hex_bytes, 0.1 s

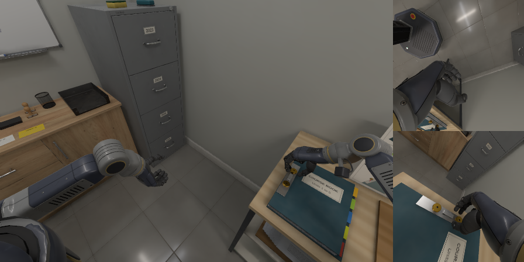R 387 533 362, 0 100 -1, -71 1 70, 25, tips 14 27 124, 24 67 125, 6 67 125, -10 40 63, -21 39 57. L -136 494 362, 49 43 76, 17 -90 40, 47, tips 15 -16 124, 21 -78 125, 4 -78 125, -13 -78 122, -28 -80 109. Base. Camera 595, 0 66 75, 100 0 0

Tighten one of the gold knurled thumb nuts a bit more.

7C17FA8017FF80778ABD7800800800800800800800800800800800800800800800800800800800800800832800800800800800800800800800800800800800800800800800800
